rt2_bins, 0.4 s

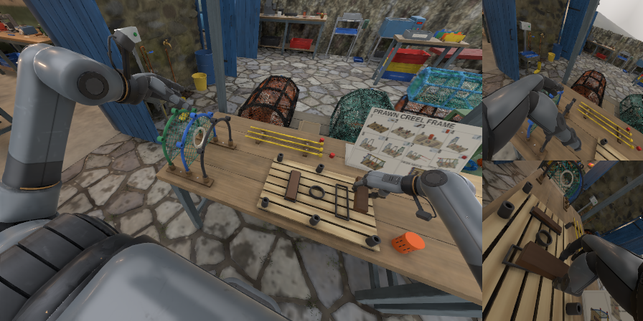R 622 -260 115, 23 4 -97, 28 96 10, 20, tips 17 21 123, 26 69 124, 6 45 64, -14 43 57. L 453 367 439, 58 -52 -63, -63 -78 6, 96, tips 17 13 122, 29 -106 123, 6 -107 125, -18 -107 121. Base. Camera 124 32 659, 61 28 -74, 42 -91 0

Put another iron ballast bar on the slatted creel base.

0 125 151 94 127 128 146 243 128 128 128 128 128 128 128 128 128 128 128 128 128 128 128 128 128 128 0 128 128 128 128 128 128 128 128 128 128 128 128 128 128 128
